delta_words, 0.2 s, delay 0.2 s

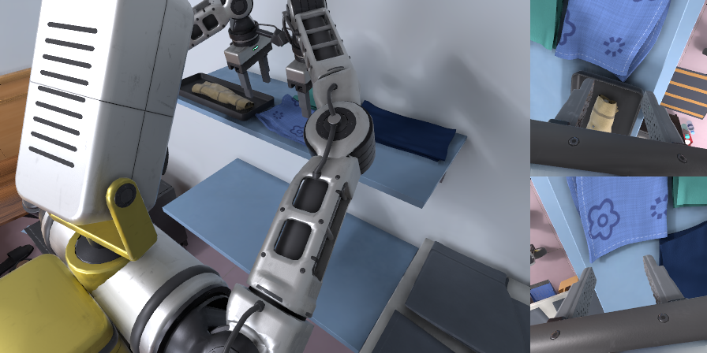R 106 327 667, 17 97 19, 64 -26 73, 58. L -28 329 784, 17 97 19, -64 25 -73, 58. Base. Camera 873, -2 63 78, 100 3 0

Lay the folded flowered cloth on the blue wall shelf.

R left 17 near 72 tipnear 1 tipleft 1 open 19 L left 40 up 2 near 50 tipnear 1 open 18
